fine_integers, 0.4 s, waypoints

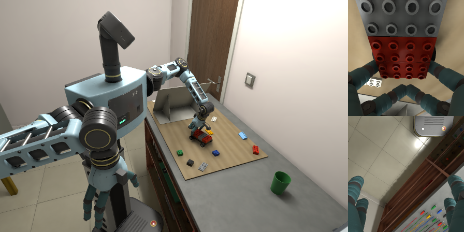R 348 -323 1252, 0 0 -100, 0 100 0, 112, tips 19 -66 131, 19 66 131, -19 66 131, -19 -66 131. L 227 474 931, -34 13 -93, -29 -96 -2, 56, tips 18 33 130, 19 -40 131, -19 -5 125, -19 6 125. Base. Camera 624 -522 1702, -41 74 -53, 86 51 4
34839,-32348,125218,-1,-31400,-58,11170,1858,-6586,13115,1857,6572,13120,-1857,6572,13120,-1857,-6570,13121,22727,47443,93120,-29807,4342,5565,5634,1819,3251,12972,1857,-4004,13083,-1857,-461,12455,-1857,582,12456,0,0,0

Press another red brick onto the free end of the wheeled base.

34992,-32038,125316,0,-31402,-17,11170,1858,-6583,13117,1857,6567,13123,-1857,6567,13123,-1857,-6567,13123,22670,47572,93277,-29814,4339,5735,4135,1871,198,11987,1857,900,11297,-1857,1232,11398,-1857,-1103,11357,-18,3,3
